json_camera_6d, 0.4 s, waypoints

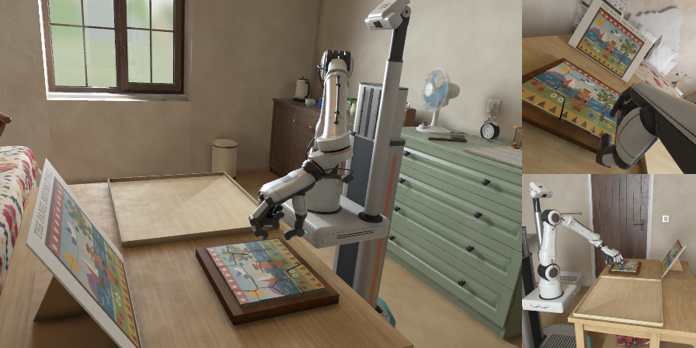R 38 172 1086, -16 96 22, -93 -7 -36, 26, tips 23 33 155, 23 100 157, 9 62 105, -14 57 94, -30 55 84. Base. Camera 529, 7 -95 -30
{"arm": {"position": [0.038, 0.172, 1.086], "rotation": [0.330, 0.259, -0.908, -0.930, -0.075, -0.359], "gripper": 0.026, "thumb": [0.023, 0.033, 0.155], "index": [0.023, 0.100, 0.157], "middle": [0.009, 0.062, 0.105], "ring": [-0.014, 0.057, 0.094], "little": [-0.030, 0.055, 0.084]}, "base": [0.000, 0.000, 0.000]}

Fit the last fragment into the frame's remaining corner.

{"arm": {"position": [0.036, 0.147, 1.091], "rotation": [0.328, 0.269, -0.906, -0.934, -0.049, -0.353], "gripper": 0.043, "thumb": [0.021, 0.020, 0.175], "index": [0.021, 0.115, 0.178], "middle": [0.009, 0.062, 0.105], "ring": [-0.014, 0.058, 0.094], "little": [-0.030, 0.056, 0.084]}, "base": [0.000, 0.000, 0.000]}
